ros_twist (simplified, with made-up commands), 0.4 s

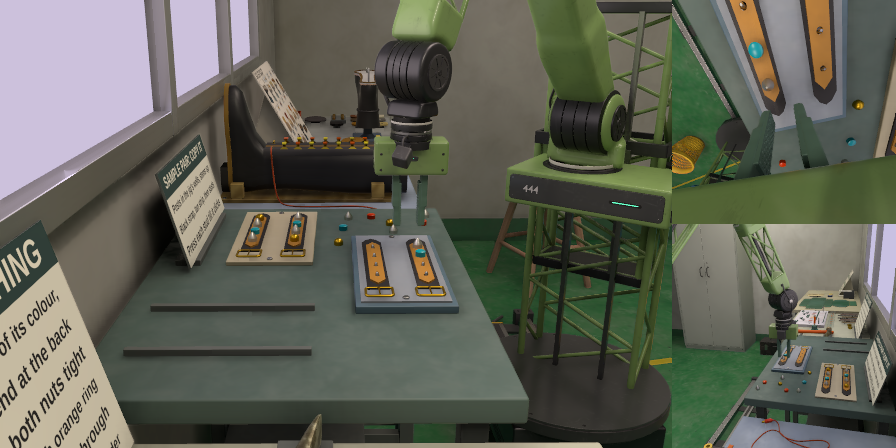R 729 -39 846, 0 0 -100, 62 -78 0, 26. Base. Camera 1618 528 1181, -74 -60 -30, -63 78 0

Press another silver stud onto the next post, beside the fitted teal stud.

twist: {linear: {x: -0.126, y: -0.140, z: -0.008}, angular: {x: 0.00, y: 0.00, z: 0.00}}
gripper: {position: 0.026}
cmd_vel: {linear: {x: 0.000, y: 0.000}, angular: {z: 0.000}}
